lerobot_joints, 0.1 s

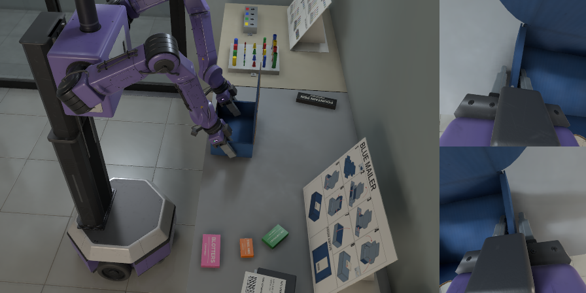R joints 123 -5 21 108 -117 -33 143, 534 -107 28, 54 -3 -84, -3 -100 2, 27. L joints 122 3 21 108 -121 -33 135, 541 130 26, 53 0 -85, -3 -100 -2, 27. Torso joints 756. Base. Camera 552 -1223 1175, -4 70 -71, 100 7 2
{"right_j1.pos": 123.1, "right_j2.pos": -4.5, "right_j3.pos": 21.3, "right_j4.pos": 108.0, "right_j5.pos": -116.5, "right_j6.pos": -33.1, "right_j7.pos": 142.6, "right_grip.pos": 28, "left_j1.pos": 121.7, "left_j2.pos": 3.3, "left_j3.pos": 21.3, "left_j4.pos": 108.5, "left_j5.pos": -120.8, "left_j6.pos": -32.5, "left_j7.pos": 135.4, "left_grip.pos": 29, "t1.pos": 755.9, "forward.pos": 0.0, "left.pos": 0.0, "turn_left.pos": 0.0}

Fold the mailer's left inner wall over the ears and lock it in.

{"right_j1.pos": 127.9, "right_j2.pos": -8.7, "right_j3.pos": 18.4, "right_j4.pos": 106.6, "right_j5.pos": -101.5, "right_j6.pos": -22.3, "right_j7.pos": 126.5, "right_grip.pos": 28, "left_j1.pos": 126.9, "left_j2.pos": -2.6, "left_j3.pos": 17.6, "left_j4.pos": 107.6, "left_j5.pos": -108.5, "left_j6.pos": -22.0, "left_j7.pos": 124.0, "left_grip.pos": 29, "t1.pos": 756.4, "forward.pos": 0.0, "left.pos": 0.0, "turn_left.pos": 0.0}
